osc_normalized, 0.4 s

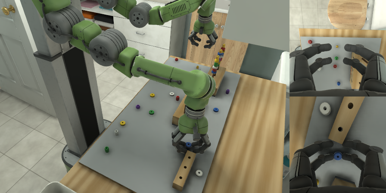R 635 -213 22, 8 -17 -98, -91 -42 0, 17, tips 18 -16 131, 18 17 131, -18 17 133, -18 -17 133. L 500 334 149, 0 29 -96, 100 0 0, 26, tips 18 21 131, 18 -21 131, -18 -21 131, -18 21 131. Base. Camera 712 -689 649, -36 68 -64, 88 47 0

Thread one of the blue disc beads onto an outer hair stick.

[-0.025, 0.020, 0.425, -0.006, -0.006, -0.162, 0.75, 0.000, 0.000, 0.000, 0.000, 0.000, 0.000, 0.000, -0.004, -0.009, 0.000, 0.009, -0.009, -0.001, -0.002, 0.001, 0.000, 0.000, 0.000, 0.58, 0.000, 0.000, 0.000, 0.000, 0.000, 0.000, 0.000, 0.000, 0.000, 0.000, 0.000, 0.000, 0.000, 0.000, 0.000]
